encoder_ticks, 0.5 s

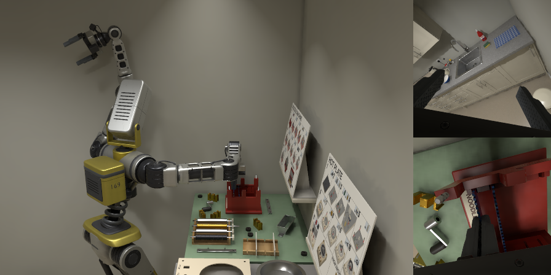R joints 89 35 -88 78 -91 91 -2, 531 -199 954, 0 1 -100, 70 -72 0, 2. L joints 150 -9 11 42 15 104 120, -21 277 1624, -78 47 -42, 59 31 -75, 110. Torso joints 407. Base. Camera -906 -1544 1806, 65 70 -29, 73 -68 -1
3060,2451,1048,2931,1014,3085,2026,2,3757,1947,2179,2528,2213,3235,3408,110,407,0,0,2048

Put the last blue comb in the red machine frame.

3047,2452,1044,2934,1005,3071,2028,0,3757,1947,2179,2528,2213,3235,3408,110,407,0,0,2048
